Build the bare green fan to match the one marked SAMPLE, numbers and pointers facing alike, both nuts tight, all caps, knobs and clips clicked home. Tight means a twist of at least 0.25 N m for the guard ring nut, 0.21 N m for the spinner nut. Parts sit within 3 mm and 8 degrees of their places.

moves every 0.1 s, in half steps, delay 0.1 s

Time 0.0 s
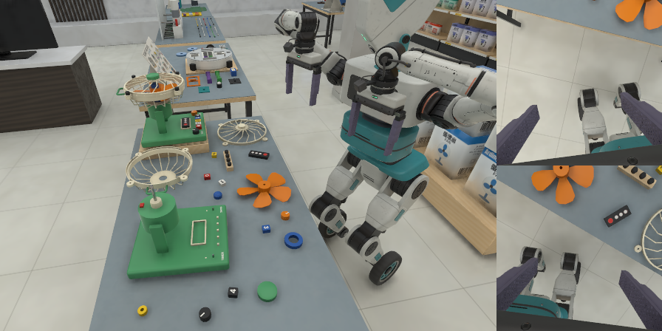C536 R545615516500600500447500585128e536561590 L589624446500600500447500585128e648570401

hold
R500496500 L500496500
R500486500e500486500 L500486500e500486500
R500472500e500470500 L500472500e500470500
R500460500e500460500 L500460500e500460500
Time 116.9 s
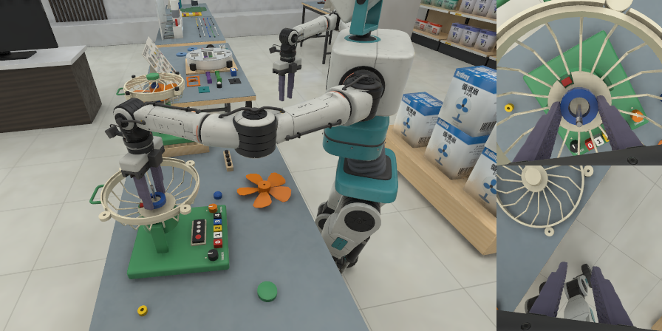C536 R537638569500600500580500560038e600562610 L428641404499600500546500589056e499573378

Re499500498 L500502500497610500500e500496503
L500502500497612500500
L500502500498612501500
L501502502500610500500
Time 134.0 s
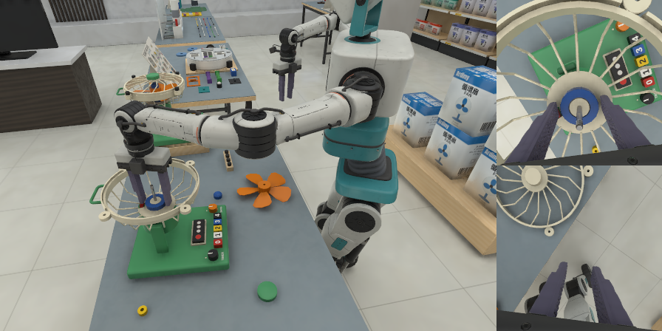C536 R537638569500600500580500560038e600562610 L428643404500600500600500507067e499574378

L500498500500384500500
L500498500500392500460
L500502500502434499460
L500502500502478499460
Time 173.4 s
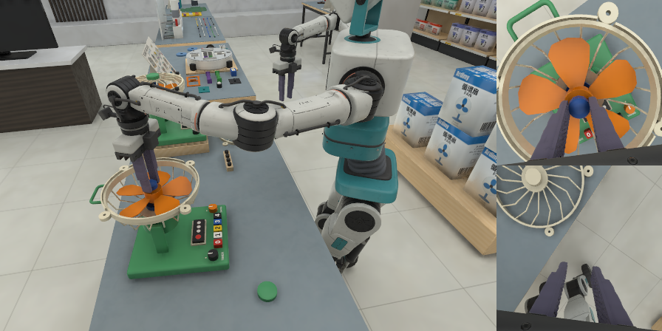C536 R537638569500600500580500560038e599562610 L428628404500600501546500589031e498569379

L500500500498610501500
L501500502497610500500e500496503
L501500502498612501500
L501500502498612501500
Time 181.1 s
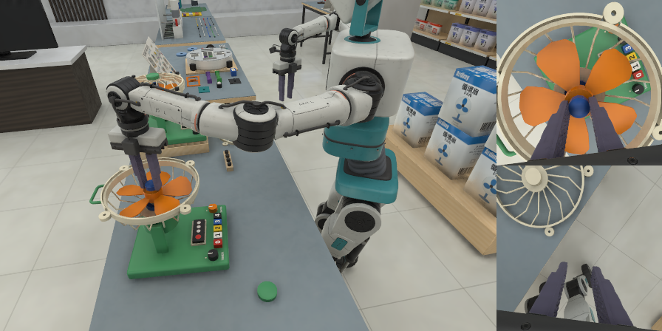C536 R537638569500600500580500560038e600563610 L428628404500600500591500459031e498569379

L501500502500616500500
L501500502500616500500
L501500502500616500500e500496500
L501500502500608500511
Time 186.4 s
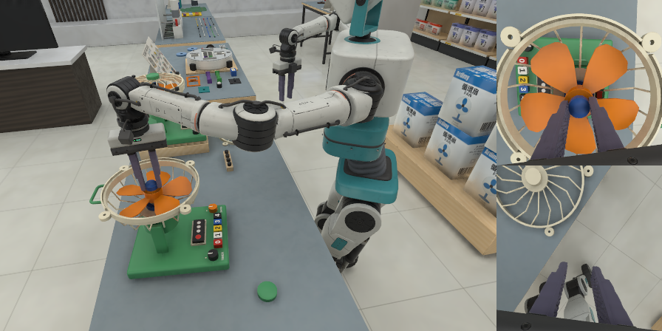C536 R537638569500600500580500560038e600563610 L428628404500600500400500494031e498569379

L500500500500616500500
L500500500500616500500
L500500500500616500500e500496500
L500500500500616500500
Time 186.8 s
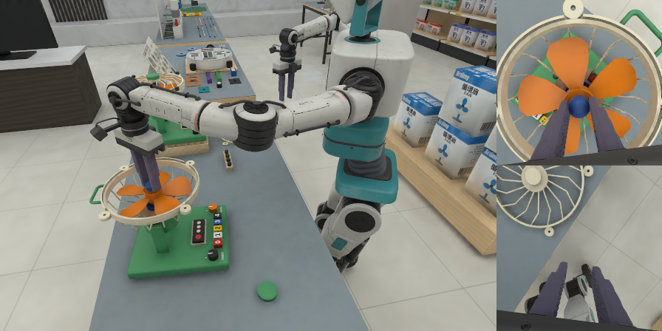C536 R537638569500600500580500560038e600563610 L428628404500600500424500565031e498570379

L500500500500616500500
L500500500500616500500
L498500501500616500500
L498500501500616500500e503496500
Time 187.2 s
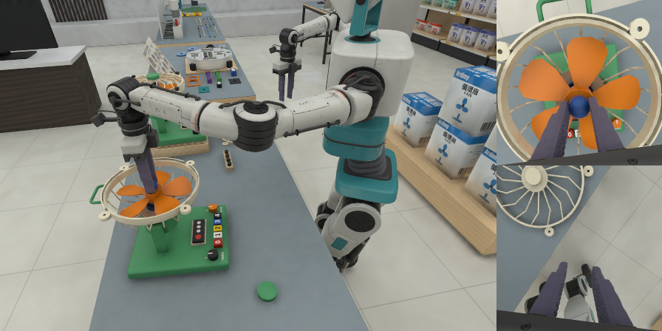C536 R537638569500600500580500560038e600562610 L428628404500600500513500599031e498570379

L498500501500616500500
L498500501500616500500
L500500503500616500500
L500500503500616500500e500498500
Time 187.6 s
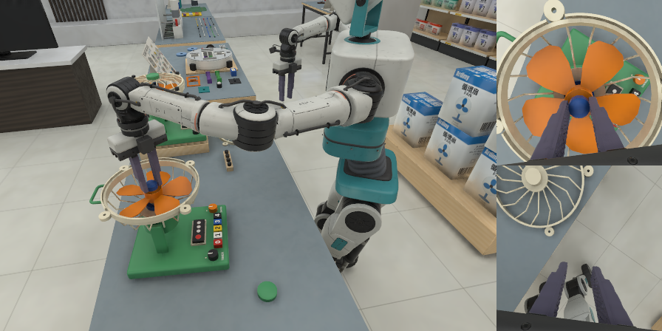C536 R537638569500600500580500560038e600563610 L428628404500600500578500562031e498570379

L500500503500616500500
L500500503500616500500
L500500503500616500500e504498499
L500500503500616500500
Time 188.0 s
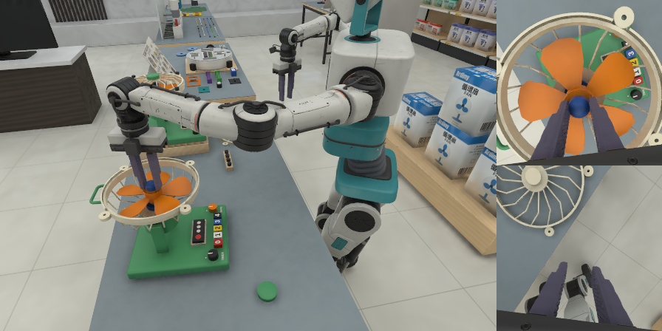C536 R537638569500600500580500560038e600563610 L428628404500600500595500469031e498569379

L501500502500616500500
L501500502500616500500
L501500502500616500500e497496500
L501500502500616500500
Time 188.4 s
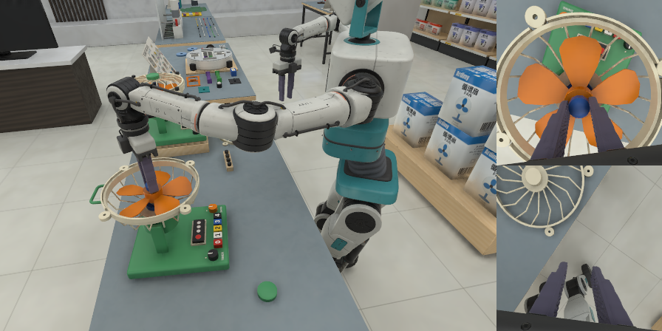C536 R537638569500600500580500560038e600562610 L428628404500600500537500407031e498570379

L501500502500608500511
L501500502500568500500
L501500502500524500500
hold
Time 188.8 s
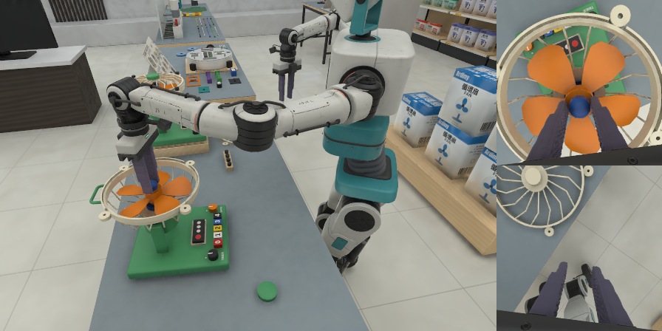C536 R537638569500600500580500560038e599562610 L428628404500600500485500401042e498570379

hold
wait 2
L500500500500452500500
L500500500500402500500e498498501
Re500508500 L500500500500386500500
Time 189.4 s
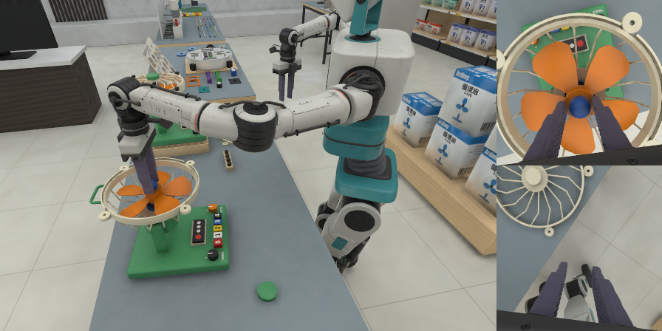C536 R537638569500600500580500560038e599562610 L428629404500600500521500402042e498570379

L500500500500384500500e503496500
L500500500500384500500
L500498500500384500500
L500500500500384500500
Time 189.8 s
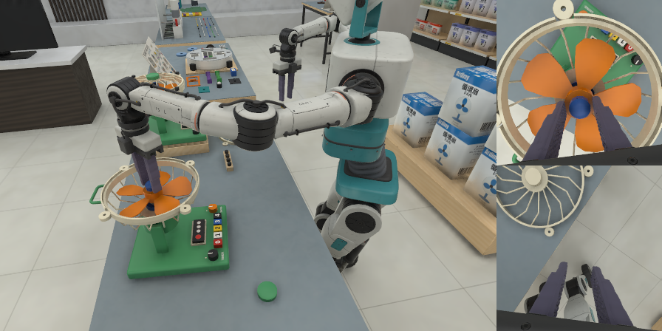C536 R537638569500600500580500560038e600564610 L428628404500600500589500454042e498570379

L500500500500384500500e503494498
L500500500500384500500
L500500500500384500500
L502502499500386500500
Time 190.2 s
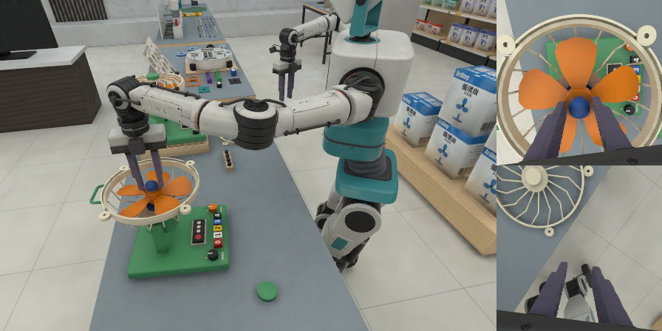C536 R537638569500600500580500560038e600563610 L428628404500600500592500539042e498569379

L500500500500386500500
L500500500500384500500e498498501
L500500500500384500500
L500500500500384500500
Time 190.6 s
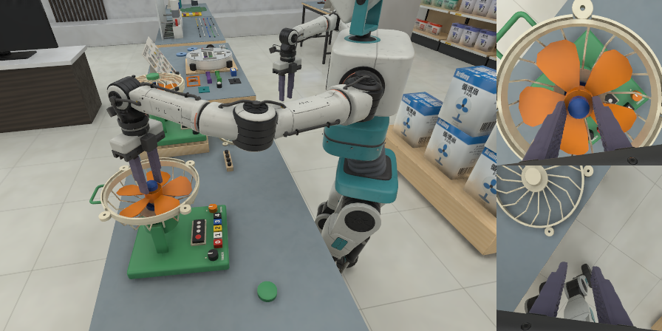C536 R537638569500600500580500560038e599562610 L428628404500600500529501596042e498569379

L502502499502384499500e498500501
L500500500501384502500
L500498500500384500500
L500498500500384500500e501494502
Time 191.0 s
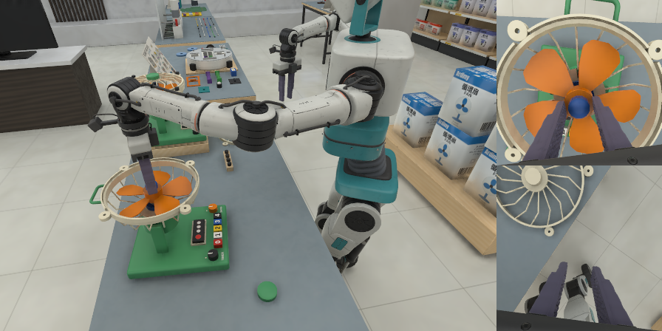C536 R537638569500600500580500560038e600563610 L428628404500600500454500589042e498570379

L500500500500384500500
L501500502500386500500
L500500500500386500500
L500500500500384500500e502498499
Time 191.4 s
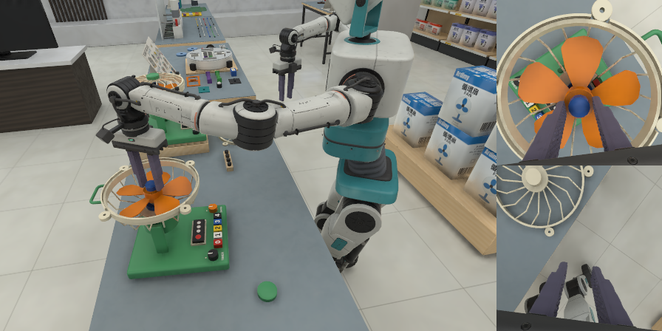C536 R537638569500600500580500560038e600563610 L428628404500600500401500510042e498569380

L500500500501384502500
L500500500501384502500
L500502500500392500460
L500500500500434500460
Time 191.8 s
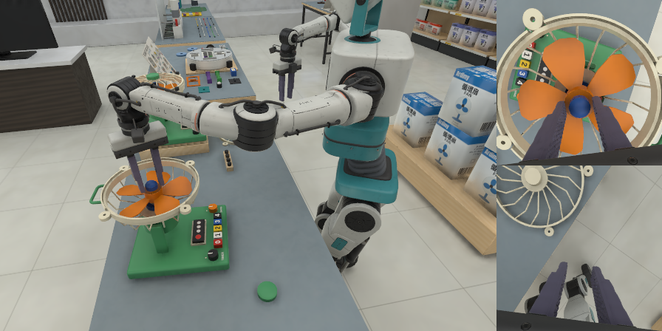C536 R537638569500600500580500560038e600563610 L428628404500600500428500431042e498570379

L500500500500478500460e500494500
hold
L501500502500500500469
hold
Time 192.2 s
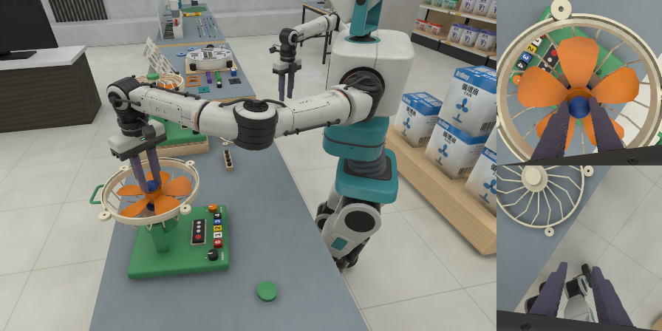C536 R537638569500600500580500560038e600563610 L428628404500600500435500424031e498569379

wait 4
L501500502502550499500
L501500502502598499500
L501500502500614500500
L501500502500614500500e500494500
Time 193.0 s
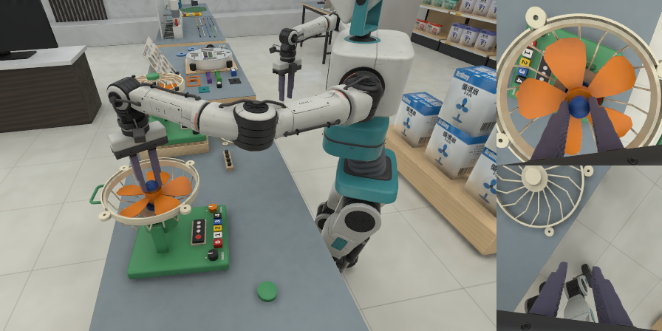C536 R537638569500600500580500560038e600563610 L428628404500600500407500462031e499570379

L501500502500616500500
L500500500499616498500
L500500500499616498500
L500500500500616500500
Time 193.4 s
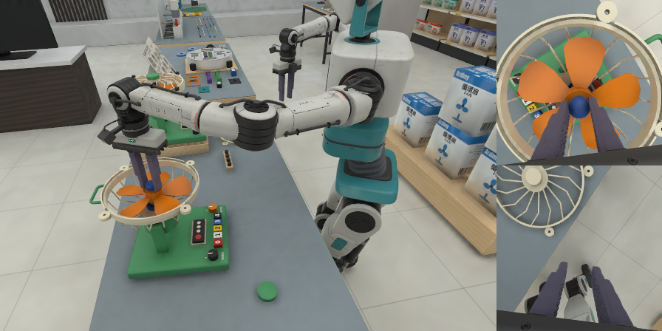C536 R537638569500600500580500560038e600563610 L428629404500600500412500547031e499570379

L501500502500616500500e496496501
L501500502499616498500
L501500502500616500500
L500500500500616500500
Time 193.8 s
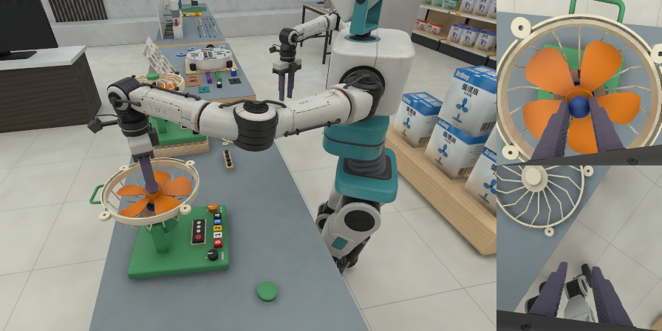C536 R537638569500600500580500560038e599562610 L428629404500600500480500598031e499570379

L500500500500616500500e497496502
L500500500500616500500
L501500502500616500500
L501500502500616500500
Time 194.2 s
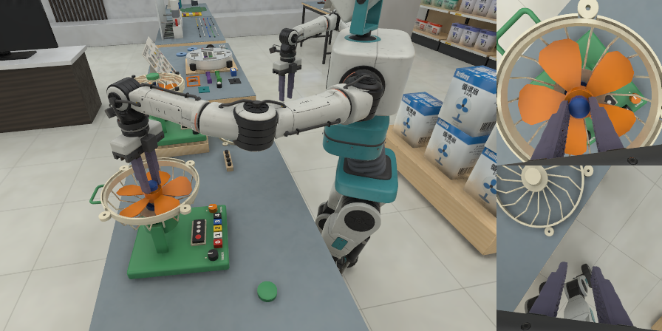C536 R537638569500600500580500560038e599562610 L428629404500600500563500578031e499570379

L501500502500616500500
L501500502500616500500e503492500
L501500502500616500500
L501500502500616500500
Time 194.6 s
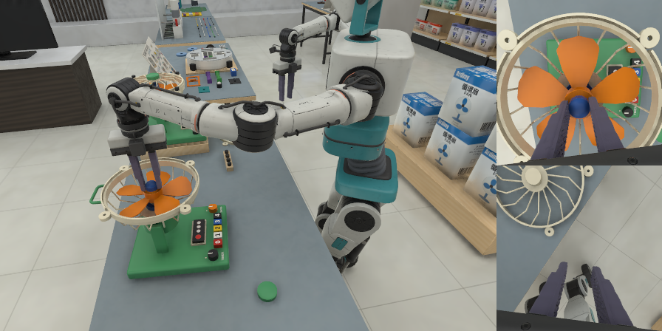C536 R537638569500600500580500560038e600563610 L428629404500600500599500512031e498569379

L501500502500616500500
L501500502500616500500
L501500502500616500500e503496498
L501500502500616500500
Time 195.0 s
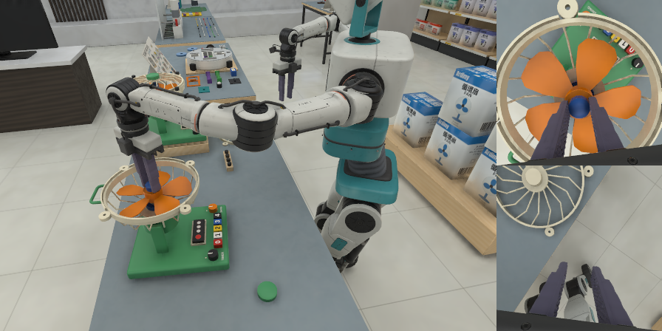C536 R537638569500600500580500560038e600563610 L428629404500600500564500424031e498569379

L501500502500616500500
L501500502500608500511
L501500502500566500500
L501500502500524500500
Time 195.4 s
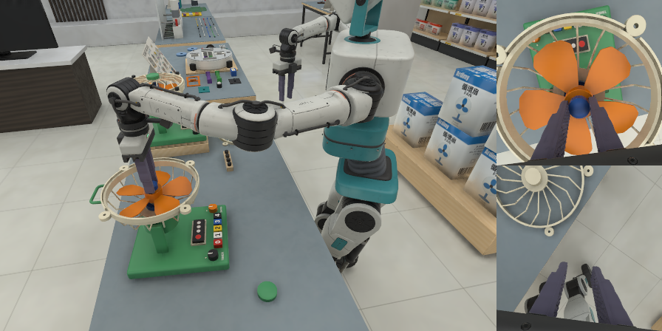C536 R537638569500600500580500560038e600563610 L428629404500600500489500401031e498570379

hold
L499500498
hold
hold
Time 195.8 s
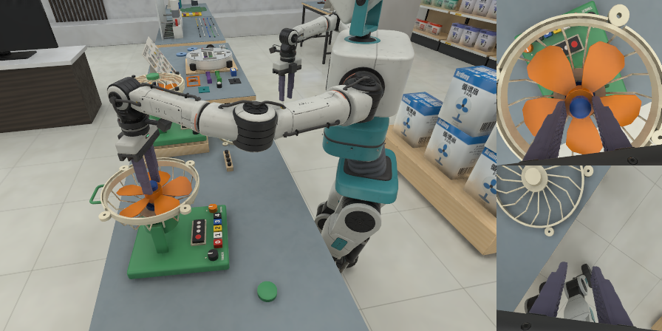C536 R537638569500600500580500560038e600563610 L428629404500600500485500401042e498570379

hold
L500500500500454500500
L500500500500410500500e500492500
L500500500500396500500
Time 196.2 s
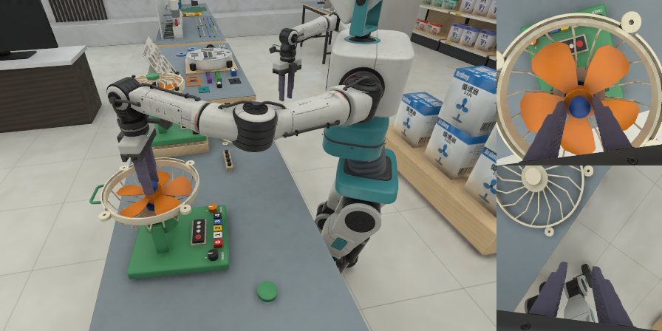C536 R537638569500600500580500560038e600563610 L428629404500600500508500400042e498570380

L500498500501394502500
L500502500500394500500
L500500500500394500500
L500500500500394500500
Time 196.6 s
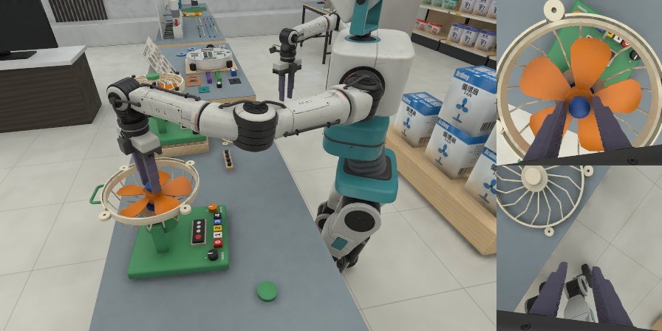C536 R537638569500600500580500560038e600563610 L428629404500600500583500445042e498570379

L502500499500394500500e502492499
L500500500500394500500
L500498500500394500500
L500500500500394500500
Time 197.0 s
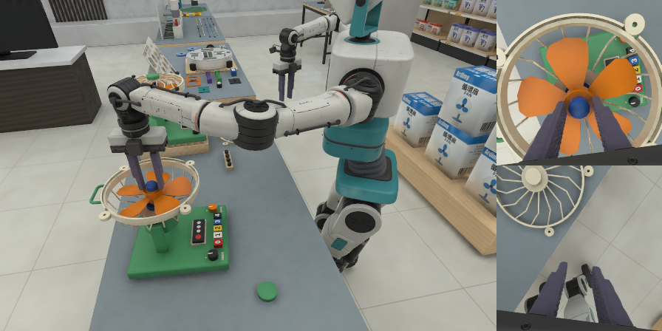C536 R537638569500600500580500560038e600563610 L428629404500600500598500522042e499569379

L500502500500394500500
L500500500500394500500
L500500500500394500500e497496502
L500500500502394499500
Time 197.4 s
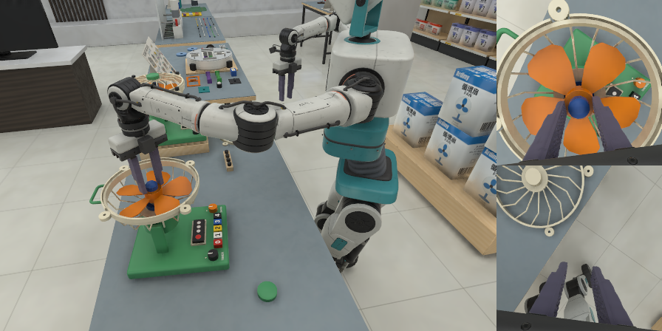C536 R537638569500600500580500560038e600563610 L428629404500600500551501586042e498570379

L500500500502394499500
L500500500500394500500
L500500500500402500460e502494499
L502500499500438500460
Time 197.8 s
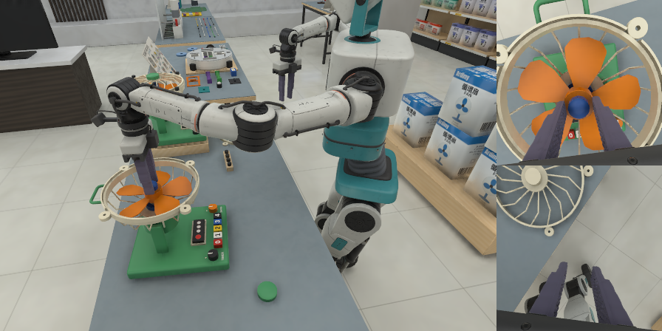C536 R537638569500600500580500560038e600563610 L428629404500600500476500597042e498569379

L500500500500478500460
hold
L498500501500500500469
hold
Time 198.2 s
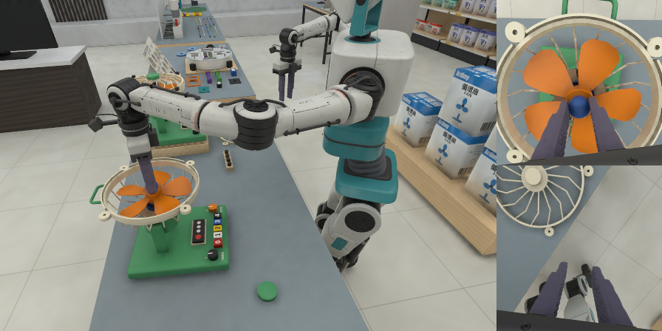C536 R537638569500600500580500560038e600563610 L428629404500600500466500594030e498569379

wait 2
L500500500500546500500
L500500500500592500500
L498500501500608500500
L498500501500608500500
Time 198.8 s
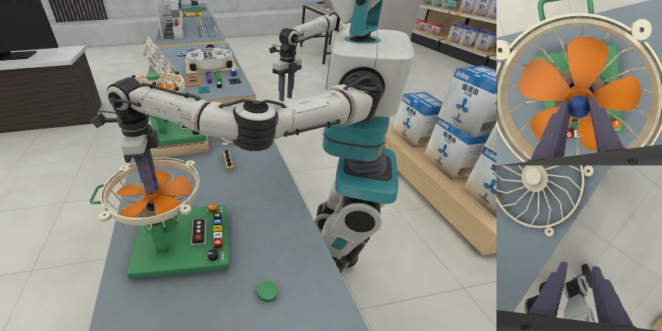C536 R537638569500600500580500560038e600563610 L428629404500600500510500600030e498570379

L498500501500608500500e498498501
L498500501500608500500
L500500503500606500500
L500500503500606500500e498498501
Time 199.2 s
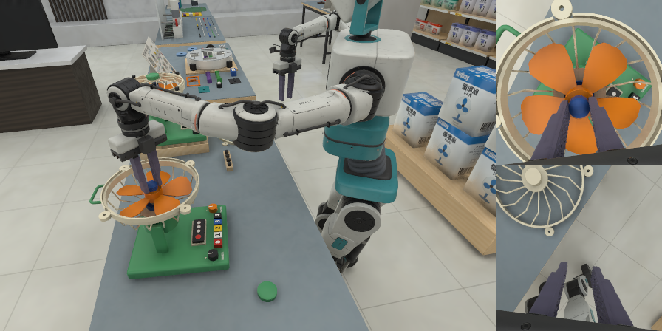C536 R537638569500600500580500560038e600562610 L428629404500600500579500561030e498570379

L500500503500608500500
L500500503500608500500
L500500503500608500500
L501500502500608500500e500496500
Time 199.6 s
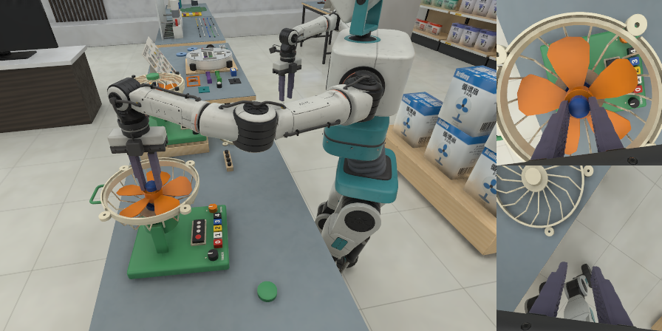C536 R537638569500600500580500560038e600563610 L428629404500600500599500484030e499570379

L501500502500608500500
L501500502500608500500
L501500502500608500500
L500500500500602500500e500496500
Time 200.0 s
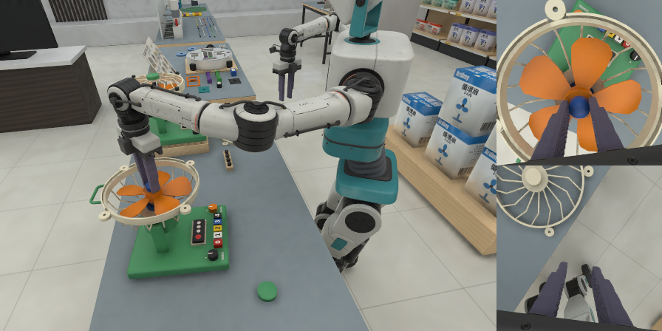C536 R537638569500600500580500560038e600563610 L428629404500600500557500418031e499570379

L498500501500566500500
L498500501500526500500
L498500501500508500500
hold
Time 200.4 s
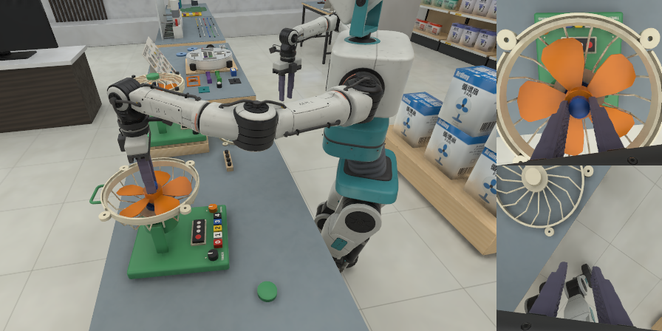C536 R537638569500600500580500560038e600563610 L428629404500600500523500403031e499569379

hold
L501500502500504500511
hold
hold
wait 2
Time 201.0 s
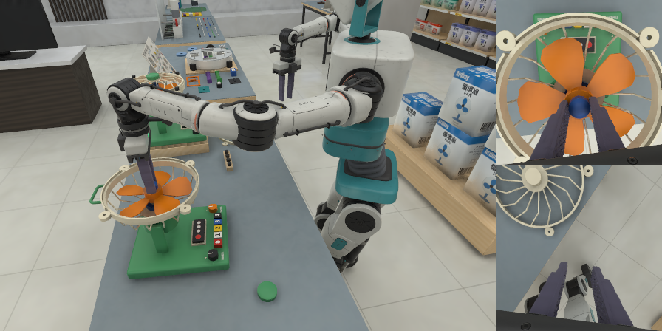C536 R537638569500600500580500560038e600563610 L428629404500600500521500402042e498569379

L499500498
L499496498
L500478500
L505458496500498500500
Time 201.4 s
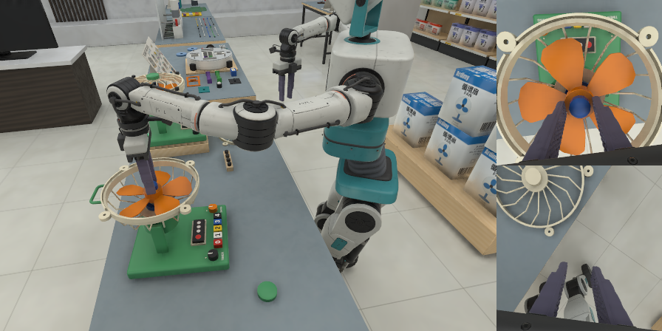C536 R537638569500600500580500560038e600563610 L428627404500600500521500402042e498569379

L527442486500492500500
L552438469500484500534
L580458454500472500500
L600482444502464499500
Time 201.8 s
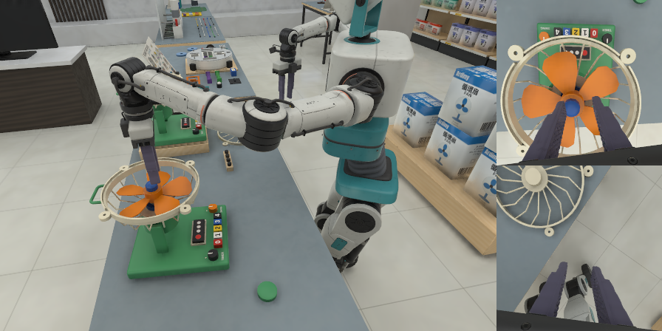C536 R537638569500600500580500560038e600563610 L436616400499600500529500404042e502566374

L608496438500460497500e591512414
L610500437500458497500
L611502439500458497500
L608510441500458497500
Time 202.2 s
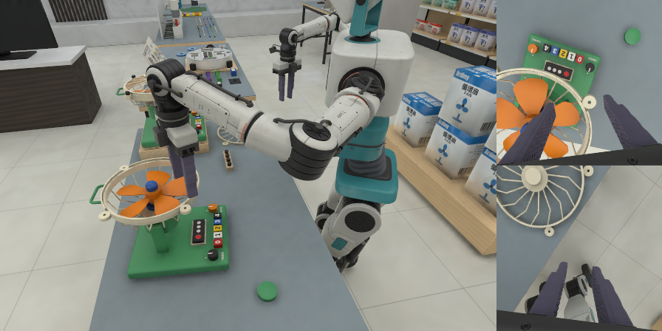C536 R537638569500600500580500560038e600563610 L462615385499600500560501420076e527571352

L597536446500458497500
L583568454500458497500
L571592461500458497500
L561602465500458497500e583520484
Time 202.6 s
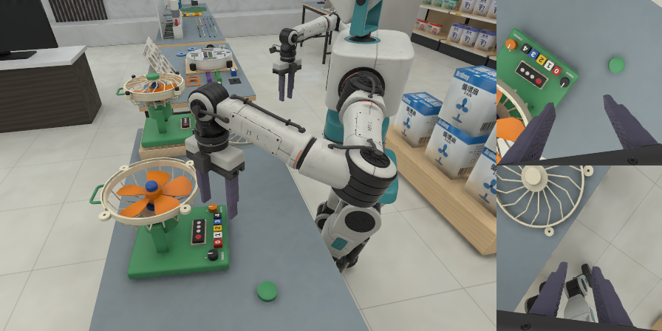C536 R537638569500600500580500560038e600563610 L481628374499600499582500443076e548577344

L556606469502458499500e575516490
L555606470502458499500e574510493
L556606469500460500500e563508498
L555604470500460500500e562506500
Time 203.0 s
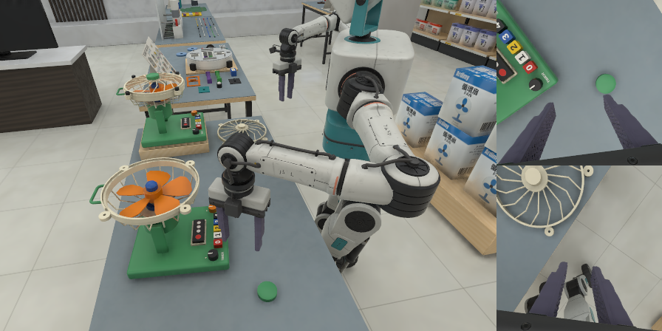C536 R537638569500600500580500560038e600563610 L493652367500600500596500472076e564579342

L555602470500460500500e551506502
L552598469500462500500
L541584478500470500500
L528564484500478500500
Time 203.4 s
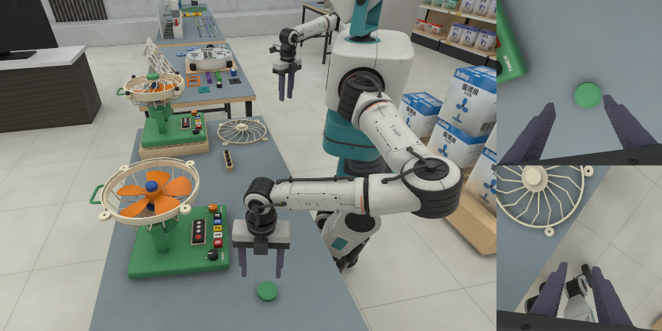C536 R537638569500600500580500560038e600563610 L504673361500600500600500499076e572580343

L514534492
hold
L500498500500500500500
hold
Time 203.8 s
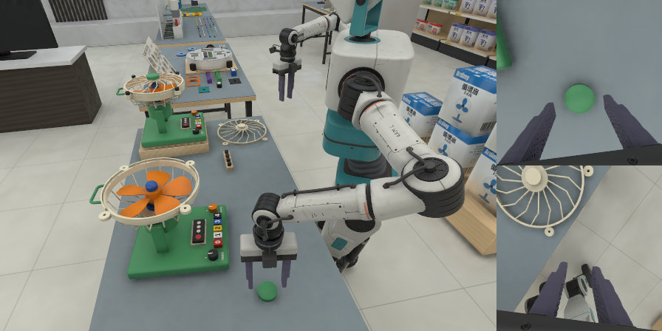C536 R537638569500600500580500560038e600563610 L506677360500600500600500504076e572580343

L500504500
L500520500e493508500
L501538502
L500544503
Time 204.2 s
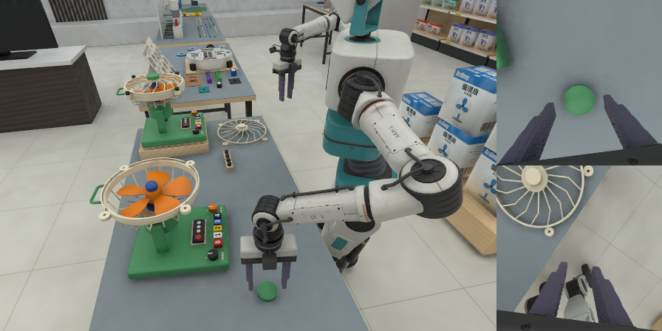C536 R537638569500600500580500560038e600563610 L506681360500600500600500504076e571581343

L500538500
L500522500
hold
L500500500
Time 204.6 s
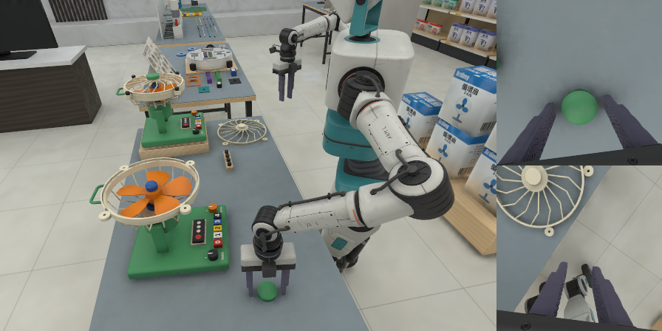C536 R537638569500600500580500560038e600563610 L506687360500600500600500504076e567580343

L500500500500500500460
L500500500500500500460
L500500500500500500460
L500498500500500500460
L500500500500500500460
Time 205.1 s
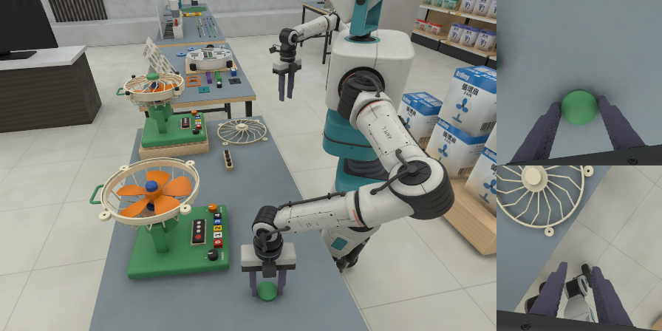C536 R537638569500600500580500560038e600563610 L506687360500600500600500504053e567580343

L500500500500500500490
L500500500500500500490
L498500501500500500490
hold
L500500500
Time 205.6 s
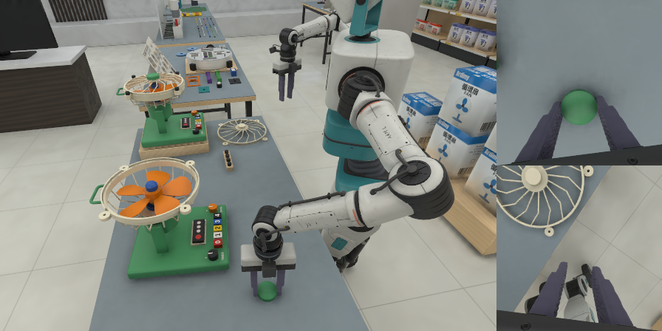C536 R537638569500600500580500560038e600563610 L506687360500600500600500504053e567580343

hold
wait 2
L500476500
L496452505e526502501
L485436531e510502500
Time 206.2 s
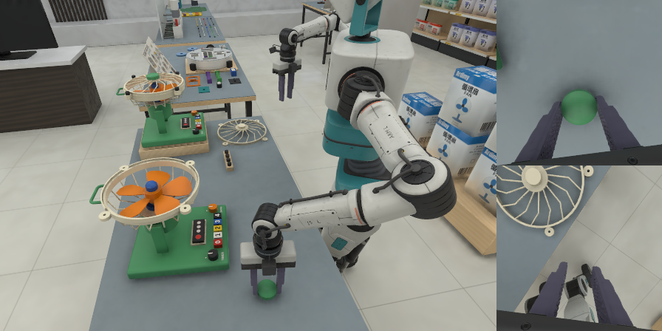C536 R537638569500600500580500560038e600563610 L505682361500600500600500504053e570580343

L469430560e483498497
L460432584e453498497
L458438598500498500500e433498500
L461442605e421496503
